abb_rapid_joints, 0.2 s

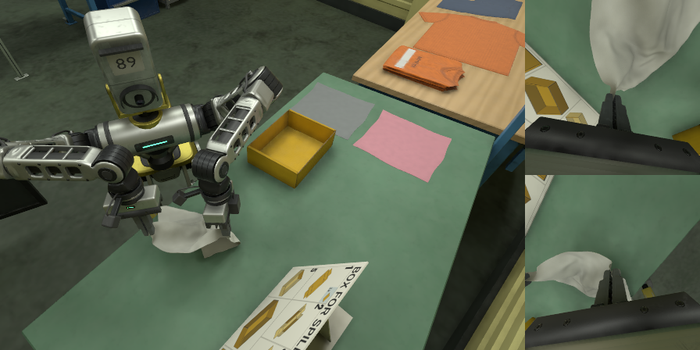R joints 135 25 -107 97 -57 85 -100, 416 -69 975, 16 3 -99, -23 -97 -7, 2. L joints 139 19 -125 84 -51 80 110, 482 108 963, 15 3 -99, -87 48 -12, 2. Torso joints 218. Base. Camera 868 27 1622, -59 27 -76, 40 92 2
T_ROB_R: MoveAbsJ [135.1,25.3,-106.5,96.6,-57.3,85.3,-100.3], vmax, fine, tool0;
T_ROB_R: g_MoveTo 2.4;
T_ROB_L: MoveAbsJ [139.3,19.2,-124.9,84.0,-50.8,80.1,110.3], vmax, fine, tool0;
T_ROB_L: g_MoveTo 2.5;
Set_torso [217.7];
Set_base [0.0,0.0,0.0];

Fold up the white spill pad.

T_ROB_R: MoveAbsJ [136.0,26.1,-105.6,93.1,-58.5,87.6,-108.0], vmax, fine, tool0;
T_ROB_L: MoveAbsJ [142.0,18.5,-125.5,83.4,-50.3,80.4,116.4], vmax, fine, tool0;
T_ROB_L: g_MoveTo 3.7;
Set_base [-0.1,0.0,0.0];
